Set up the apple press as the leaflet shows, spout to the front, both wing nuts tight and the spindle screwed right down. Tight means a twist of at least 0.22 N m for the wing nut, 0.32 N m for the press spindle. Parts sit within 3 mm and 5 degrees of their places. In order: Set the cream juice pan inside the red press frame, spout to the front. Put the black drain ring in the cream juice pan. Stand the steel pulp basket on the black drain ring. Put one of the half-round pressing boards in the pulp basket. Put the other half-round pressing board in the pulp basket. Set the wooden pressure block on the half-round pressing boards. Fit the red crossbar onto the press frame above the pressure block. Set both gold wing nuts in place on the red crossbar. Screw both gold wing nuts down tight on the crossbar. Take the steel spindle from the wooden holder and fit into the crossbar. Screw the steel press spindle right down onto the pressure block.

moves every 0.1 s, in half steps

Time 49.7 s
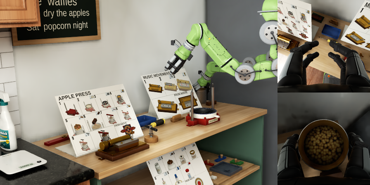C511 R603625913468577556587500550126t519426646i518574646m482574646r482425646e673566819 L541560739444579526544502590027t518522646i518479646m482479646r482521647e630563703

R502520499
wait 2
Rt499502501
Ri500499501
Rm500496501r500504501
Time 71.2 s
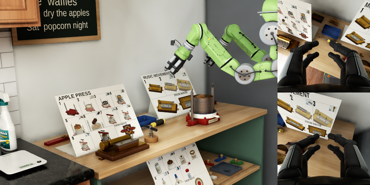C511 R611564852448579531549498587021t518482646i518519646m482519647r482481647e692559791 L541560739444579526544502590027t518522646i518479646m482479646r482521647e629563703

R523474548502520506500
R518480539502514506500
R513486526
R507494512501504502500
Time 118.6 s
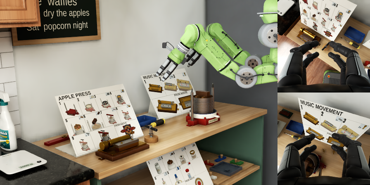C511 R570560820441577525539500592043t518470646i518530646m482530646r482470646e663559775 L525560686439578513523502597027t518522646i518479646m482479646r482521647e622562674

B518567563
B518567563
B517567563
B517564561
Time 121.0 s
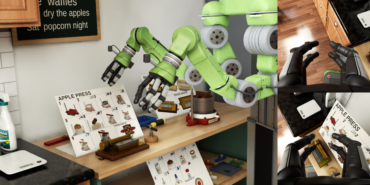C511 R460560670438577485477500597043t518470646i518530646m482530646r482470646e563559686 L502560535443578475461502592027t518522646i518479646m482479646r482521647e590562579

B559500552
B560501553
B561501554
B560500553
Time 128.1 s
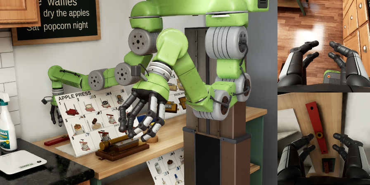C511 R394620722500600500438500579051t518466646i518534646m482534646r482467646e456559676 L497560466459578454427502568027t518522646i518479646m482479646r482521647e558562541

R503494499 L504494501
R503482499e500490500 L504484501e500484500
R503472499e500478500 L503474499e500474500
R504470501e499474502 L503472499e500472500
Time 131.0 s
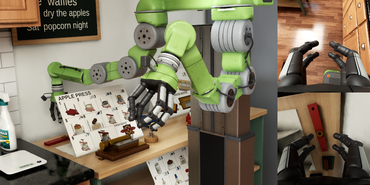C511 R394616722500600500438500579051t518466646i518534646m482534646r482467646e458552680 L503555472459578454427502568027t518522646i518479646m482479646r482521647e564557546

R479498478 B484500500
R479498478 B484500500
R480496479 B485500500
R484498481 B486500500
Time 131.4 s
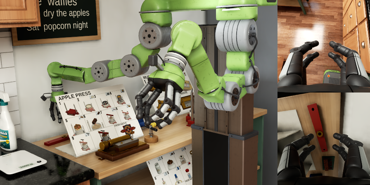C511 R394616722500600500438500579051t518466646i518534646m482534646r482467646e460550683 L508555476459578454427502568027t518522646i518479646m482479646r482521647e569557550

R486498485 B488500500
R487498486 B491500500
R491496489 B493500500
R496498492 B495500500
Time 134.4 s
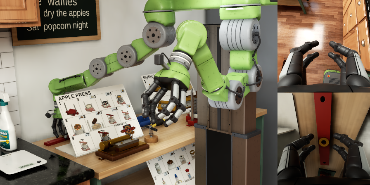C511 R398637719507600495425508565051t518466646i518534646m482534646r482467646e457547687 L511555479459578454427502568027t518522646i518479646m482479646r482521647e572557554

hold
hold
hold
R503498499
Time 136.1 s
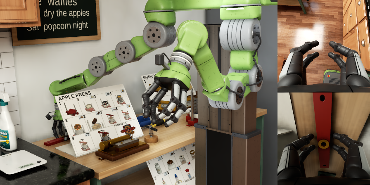C511 R398639719505600495424507565050t518466646i518533646m482533646r482467646e456545688 L512555479459578454427502568027t518522646i518479646m482479646r482521647e572557554

R501500503501500503500t500508500i500492500m500493500r500508500
R497500505502500504500t500512500i500488500m500488500r500512500
R495500507504500505500t500509500i500492500m500492500r500508500
R495498507504500505500t500510497i500487496m500486496r500514496
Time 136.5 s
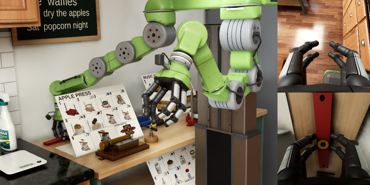C511 R396640720503600497424504565033t518475647i518524647m482524646r482474647e456546688 L512555479459578454427502568027t518522646i518479646m482479646r482521647e572557554

R495498507t500521491i500471486m500471487r500532486
R495498507502500504500t500533482i500456472m500457474r500546472
Ri500457474
R501494503502500501500i500457474
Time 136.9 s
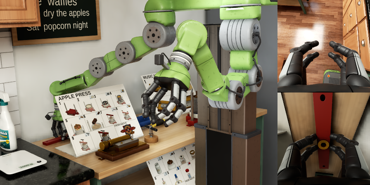C511 R395640721501600498424502565029t518477645i518522645m482522645r482477645e457546688 L511555479459578454427502568027t518522646i518479646m482479646r482521647e572557554

R502494501r500544475
hold
hold
hold
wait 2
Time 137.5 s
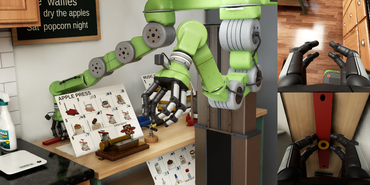C511 R395640721501600498424502565029t518477645i518522645m482522645r482477645e457546688 L511555479459578454427502568027t518522646i518479646m482479646r482521647e572557554

R504490498e506514495
R504484498e512528494
R503474499e515528493
R504464501
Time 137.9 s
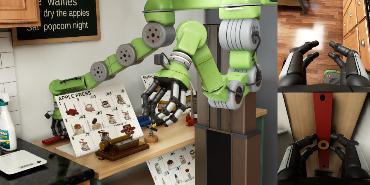C511 R395638721501600498424502565029t518477645i518522645m482522645r482477645e459550687 L511555479459578454427502568027t518522646i518479646m482479646r482521647e572557554

R506450499
R507442497
R507430497
R507424497
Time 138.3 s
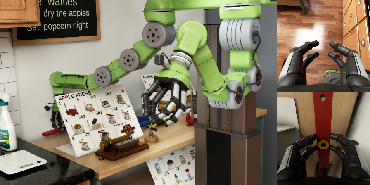C511 R395626721501600499424501565029t518477645i518522645m482522645r482477645e462556685 L511555479459578454427502568027t518522646i518479646m482479646r482521647e572557554

R505416496
R506410495500500500500
R509396494503500502500
R511382491505500506500
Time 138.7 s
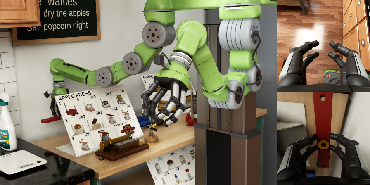C511 R396611720500600500424500565029t518477645i518522645m482522645r482477645e464557683 L511555479459578454427502568027t518522646i518479646m482479646r482521647e572557554

R514376487509500511500
R515376486513500516500
R515378481518500520500
R514380476519500522500
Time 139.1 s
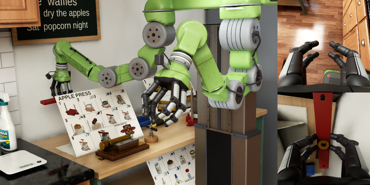C511 R398584717486598511425482564029t518477645i518522645m482522645r482477645e468557679 L511555479459578454427502568027t518522646i518479646m482479646r482521647e572557554

R514388459519500522500
R515398440518500520500
R515418418514500515500
R515438401509500508500
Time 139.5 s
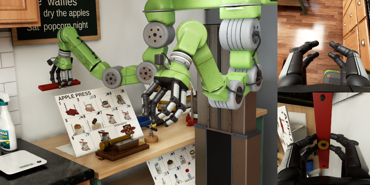C511 R401566705473594523429465561029t518477645i518522645m482522645r482477645e473556671 L511555479459578454427502568027t518522646i518479646m482479646r482521647e572557554

R514464388502498504500
R510482383500496500500
R508498382498492499500
R506504382498488499500
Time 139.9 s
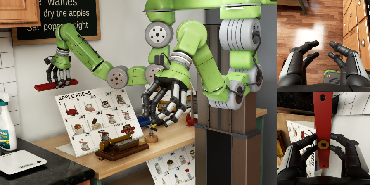C511 R402563681471593522427463557029t518477645i518522645m482522645r482477645e478555659 L511555479459578454427502568027t518522646i518479646m482479646r482521647e572557554

R506512382498484499500
R503516383498482499500
R500520384500478500500
R500522384500476500500
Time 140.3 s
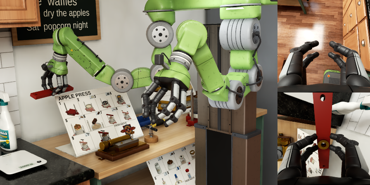C511 R402568657468593519420463547029t518477645i518522645m482522645r482477645e482557650 L511555479459578454427502568027t518522646i518479646m482479646r482521647e572557554

R499526385498474499500
R498528387497472501500
R497530388499470502500
R498528390500470500500
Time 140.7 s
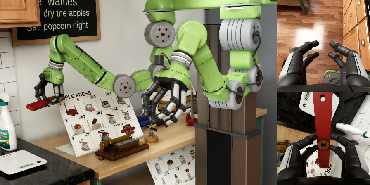C511 R401574637466593513413464533029t518477645i518522645m482522645r482477645e483562642 L511555479459578454427502568027t518522646i518479646m482479646r482521647e572557554

R503526390500468500500
R508526389499466502500
R516522389497464501500
R523520389498464499500
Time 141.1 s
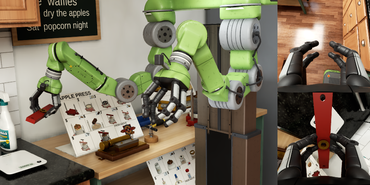C511 R402581611464593503407464508029t518477645i518522645m482522645r482477645e484565635 L511555479459578454427502568027t518522646i518479646m482479646r482521647e572557554

R530514390499466497500
R537510390499466494500
R545506393498464492500
R552502397500464490500
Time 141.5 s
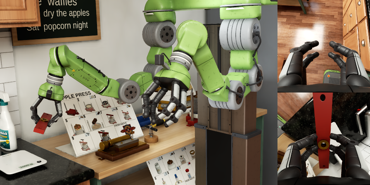C511 R409584591468595496406467488029t518477645i518522645m482522645r482477645e486564628 L511555479459578454427502568027t518522646i518479646m482479646r482521647e572557554

R556496400502466487500
R564494403503466485500
R571490408505468486500
R576488411505470486500
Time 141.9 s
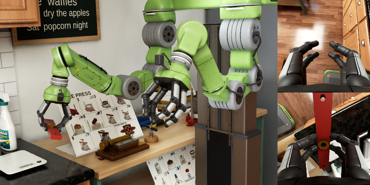C511 R423584568479598492410478463029t518477645i518522645m482522645r482477645e487559620 L511555479459578454427502568027t518522646i518479646m482479646r482521647e572557554

R583486419506470485500
R589484423506472485500
R594482431507474486500
R598482436507476486500
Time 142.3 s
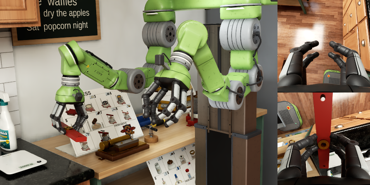C511 R442582553491599495417489445029t518477645i518522645m482522645r482477645e491552612 L512555479459578454427502568027t518522646i518479646m482479646r482521647e572557554

R600480443507480486500
R604480448506482487500
R605478453507486490500
R606478459506488492500
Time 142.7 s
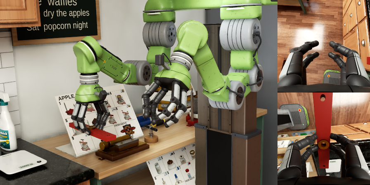C511 R460579543498600499423498436029t518477645i518522645m482522645r482477645e498543607 L512555478459578454427502568027t518522646i518479646m482479646r482521647e572557554

R601478466503492495500
R593480471502496497500
R577482480
R562484484499498497500
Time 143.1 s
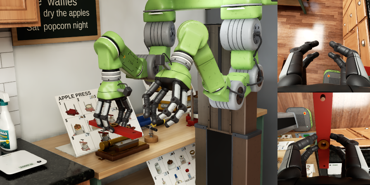C511 R479576536500600501426501433029t518477645i518522645m482522645r482477645e506538604 L512555478458578454427501568027t518522646i518479646m482479646r482521647e572557554

R547488491
R536488493e514484497 Le498502499
R521492498t500530485i500456473m500458474r500543475e507488497
Re499494497
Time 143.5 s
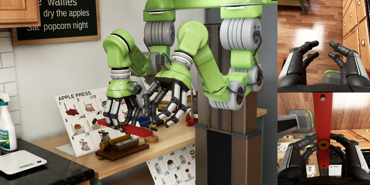C511 R487575534501600501426502432029t518477645i518522645m482522645r482477645e509536604 L512555478458578454427501568027t518522646i518479646m482479646r482521647e572557554

hold
R499494504
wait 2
R501494506
R500494507
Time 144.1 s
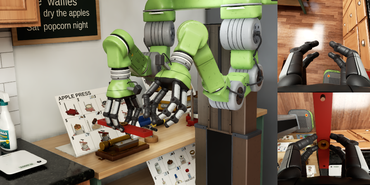C511 R487575534502600501426502432029t518477645i518522645m482522645r482477645e509536604 L512555478458578454427501568027t518522646i518479646m482479646r482521647e572557554

hold
R500496507
hold
hold
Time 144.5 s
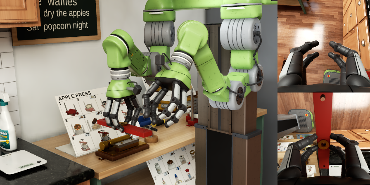C511 R487575535502600501426502432029t518477645i518522645m482522645r482477645e509536605 L512555478458578454427501568027t518522646i518479646m482479646r482521647e572557554

R501494503 B499500499
B494501492
B485502481
B476504468
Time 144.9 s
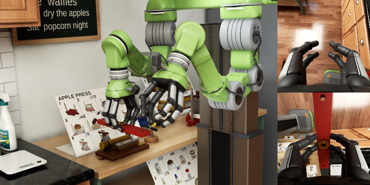C511 R486576539502600501424502435029t518477645i518522645m482522645r482477645e510536608 L509556482457579456429501571027t518522646i518479646m482479646r482521647e573557555

B467506457
B458508446
B451510437
B446512429
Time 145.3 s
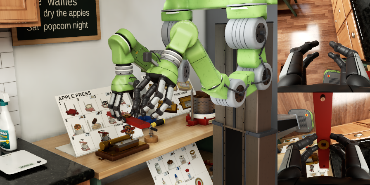C511 R490575564502600500415502448029t518477645i518522645m482522645r482477645e523536625 L503555503450578463441502581027t518522646i518479646m482479646r482521647e577557564

B442513423
B438514419
B437514417
B438514418
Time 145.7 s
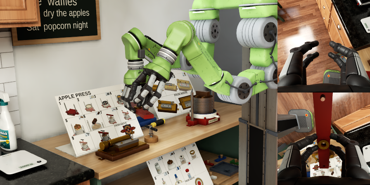C511 R500575595502600500405502469029t518477645i518522645m482522645r482477645e546536647 L499555534443578475461502592027t518522646i518479646m482479646r482521647e585557576

B439514419
B442513423
B447511429
B452510437
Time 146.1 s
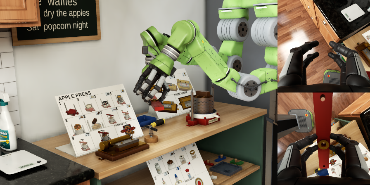C511 R515575620502600500401502487029t518477645i518522645m482522645r482477645e572536663 L502555559439578486480502598027t518522646i518479646m482479646r482521647e595557585

B459508447
B467506457
B476504469
B486503481
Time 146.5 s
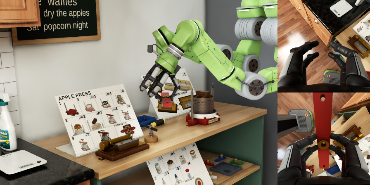C511 R527575634501600499400501501029t518477645i518522645m482522645r482477645e589536670 L507555576438578494493502600027t518522646i518479646m482479646r482521647e602557590

B495500491
B499495491
B499487482
B498479469
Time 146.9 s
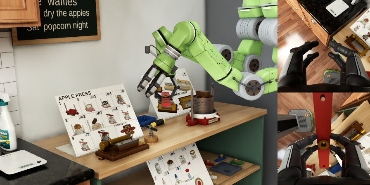C511 R527575639502600500400502504029t518477645i518522645m482522645r482477645e592536674 L505556581438579497496501600027t518522646i518479646m482479646r482521647e601557593

B497471457
B495464447
B493457438
B493453430
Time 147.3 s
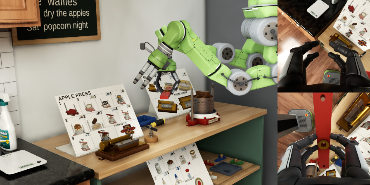C511 R531575672502600499402502518029t518477645i518522645m482522645r482477645e600536696 L501555618438578505511501599027t518522646i518479646m482479646r482521647e598557615

B492449423
B492447419
B491445418
B491445417
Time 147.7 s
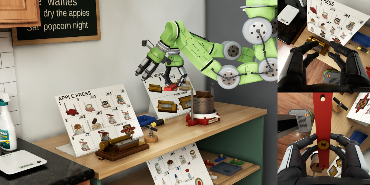C511 R547575725502600499409502542029t518477645i518522645m482522645r482477645e618536728 L504556681442579521535501594027t518522646i518479646m482479646r482521647e597557649

B491446419
B492449423
B493452429
B493457436
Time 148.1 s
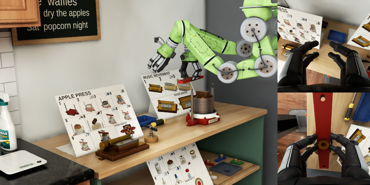C511 R573575767501600498421502561029t518477645i518522645m482522645r482477645e642536754 L522555732447578532554502584027t518522646i518479646m482479646r482521647e605557682

B495463445
B496471455
B497478466
B498486478
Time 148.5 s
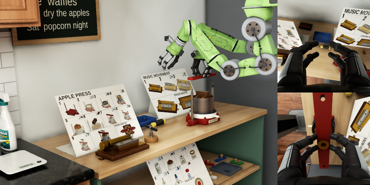C511 R590575787501600498428502570029t518477645i518522645m482522645r482477645e659536767 L535555759451578539564502577027t518522646i518479646m482479646r482521647e613557700

B500494491
hold
hold
hold
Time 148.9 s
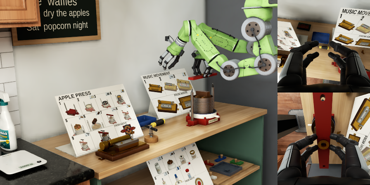C511 R590575787501600498429502570029t518477645i518522645m482522645r482477645e661536769 L535555759452578539565501576027t518522646i518479646m482479646r482521647e614557703

hold
hold
hold
R505512496
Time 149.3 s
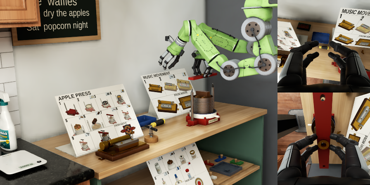C511 R591575788501600498429502570029t518477645i518522645m482522645r482477645e661536769 L536555760452578539565502576027t518522646i518479646m482479646r482521647e614557703

R501530488500502500500
R498540486500502500500
R498532489e505520496
R502518494e504508498
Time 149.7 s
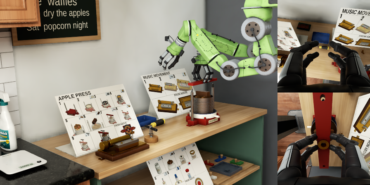C511 R590583785501600498430502571029t518477645i518522645m482522645r482477645e662541768 L535555760452578539565501576027t518522646i518479646m482479646r482521647e614557703

Re503500500
hold
R506494499
hold
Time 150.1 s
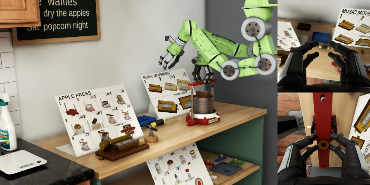C511 R590583785501600498430502571029t518477645i518522645m482522645r482477645e662541768 L535555760452578539565501576027t518522646i518479646m482479646r482521647e614557703

R500498497
R498502496
R500508497
R504512498
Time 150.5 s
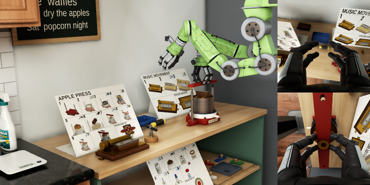C511 R589585785501600498430502571029t518477645i518522645m482522645r482477645e662542767 L535555760452578539565501576027t518522646i518479646m482479646r482521647e614557703

R506516499
R506518499
R503520500
R504520501
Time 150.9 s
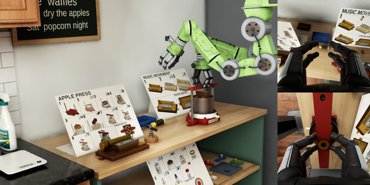C511 R590590785501600498430502571029t518477645i518522645m482522645r482477645e662545767 L535555760452578539565501576027t518522646i518479646m482479646r482521647e614557703

R503512500
R503504500
R503500500
R504500498
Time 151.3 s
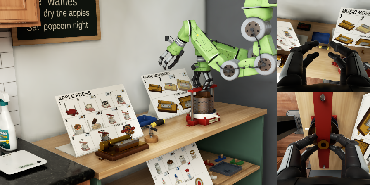C511 R589592785501600498430502571029t518477645i518522645m482522645r482477645e662546767 L535555760452578539565501576027t518522646i518479646m482479646r482521647e614557703

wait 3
R504496501
hold
hold
R503498500
hold
hold
R504502501t500523491i500465482m500466483r500534484
Rt500508498i500487496m500487496r500513497
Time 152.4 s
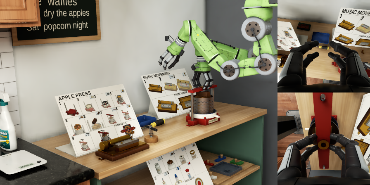C511 R589593785501600498430502571029t518477645i518522645m482522645r482477645e662547767 L535555760452578539565501576027t518522646i518479646m482479646r482521647e614557703

Rt500499500i500500501m500500501r500500501
Rt500499500i500501500m500501500r500499500
R503502500t500499500i500501500m500501500r500499500
Rt500498499i500501499m500501499r500499499
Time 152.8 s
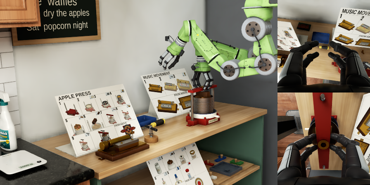C511 R589593785501600498430502571034t518474646i518525646m482524646r482474646e662547767 L535555760452578539565501576027t518522646i518479646m482479646r482521647e614557703

Rt500495500i500505500m500506500r500496500
Rt500494500i500507500m500508500r500494500
Rt500495501i500506501m500507501r500494501
Rr500497501
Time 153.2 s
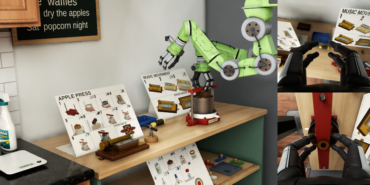C511 R589593785501600498430502571045t518469646i518530646m482531646r482469646e662547767 L535555760452578539565501576027t518522646i518479646m482479646r482521647e614557703

R504496501t500499501m500501501
R504488501
R503478500
R503466500
